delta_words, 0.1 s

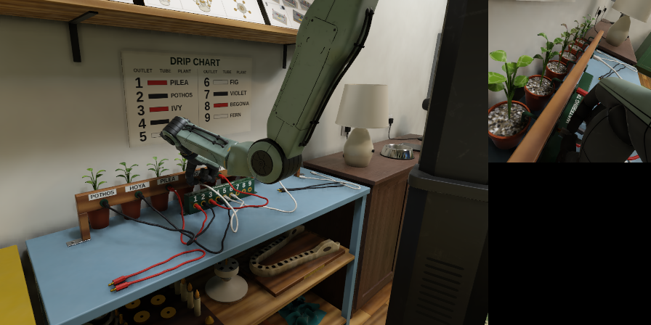R -154 382 1025, -18 97 19, 74 1 67, 0, tips 24 42 128, 24 68 131, 8 54 76, -13 52 67. Base. Camera 1263, 0 28 96, 100 -1 0

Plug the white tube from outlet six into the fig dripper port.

R left 8 up 1 away 4 tipaway 0t502517490i504481488m500500500r500500500 B500500500
